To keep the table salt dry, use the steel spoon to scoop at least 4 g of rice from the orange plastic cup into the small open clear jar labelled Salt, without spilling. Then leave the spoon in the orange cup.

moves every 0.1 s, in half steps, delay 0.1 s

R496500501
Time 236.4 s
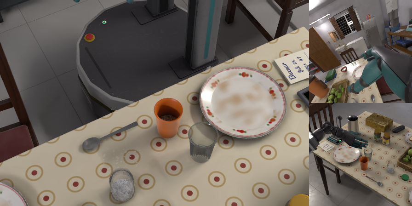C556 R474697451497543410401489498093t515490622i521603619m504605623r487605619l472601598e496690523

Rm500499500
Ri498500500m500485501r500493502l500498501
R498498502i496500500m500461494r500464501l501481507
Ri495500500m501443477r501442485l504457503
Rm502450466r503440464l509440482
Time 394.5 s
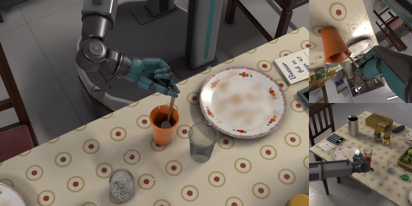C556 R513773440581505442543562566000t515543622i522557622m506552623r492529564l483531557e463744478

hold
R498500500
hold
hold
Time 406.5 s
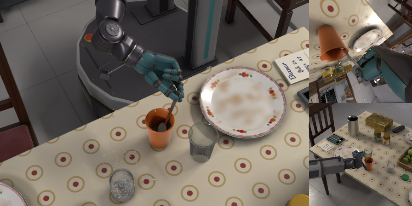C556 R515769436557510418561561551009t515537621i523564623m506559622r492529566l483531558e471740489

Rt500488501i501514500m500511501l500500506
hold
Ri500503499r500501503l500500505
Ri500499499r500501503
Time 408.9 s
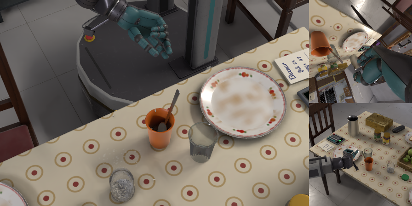C556 R505750456557510418561561551035t515523622i524572623m506572623r491531578l482532570e464724509

hold
hold
hold
hold
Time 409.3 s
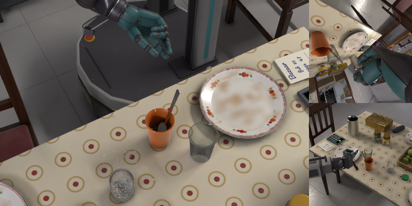C556 R505750456557510418561561551035t515523622i524572623m506572623r491531578l482532570e464724509

hold
hold
hold
hold
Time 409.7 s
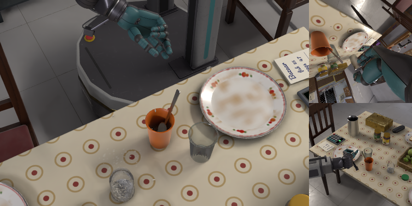C556 R505750456557510418561561551035t515523622i524572623m506572623r491531578l482532570e464724509

hold
hold
hold
hold
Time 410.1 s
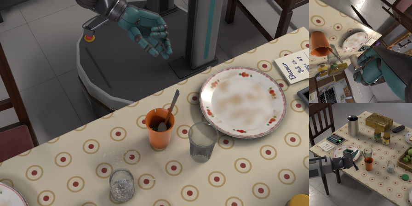C556 R505750456557510418561561551035t515523622i524572623m506572623r491531578l482532570e464724509

hold
hold
hold
hold
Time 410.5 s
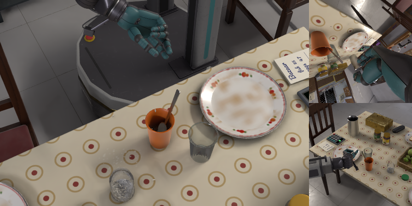C556 R505750456557510418561561551035t515523622i524572623m506572623r491531578l482532570e464724509

done
